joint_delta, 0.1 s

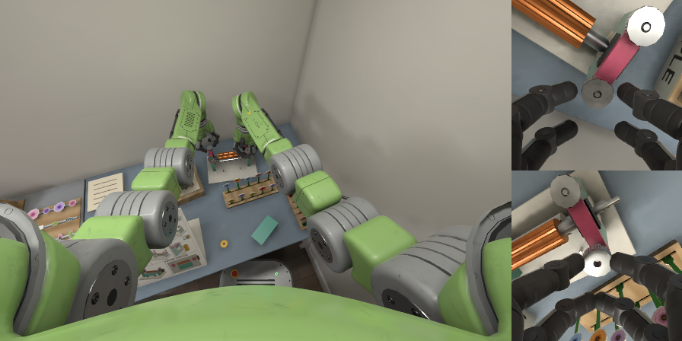R joints -24 37 26 20 152 102 -81, 583 41 143, -6 3 -100, -30 -96 -1, 18, tips 18 -16 146, 18 18 146, -18 4 145, -18 -7 145. L joints 2 42 7 33 150 98 100, 644 218 112, 0 0 -100, -66 75 0, 31, tips 19 24 146, 18 -24 147, -18 -24 146, -18 24 146. Torso joints 848. Base. Head 0 62. Camera 100 1 895, 47 0 -88, 0 -100 0

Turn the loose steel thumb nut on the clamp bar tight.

R500500501500500500500485t500509497i504487496m500487494r500512494 L500500500500500500500490t500496500i500504500m500503500r500496500 B500500500
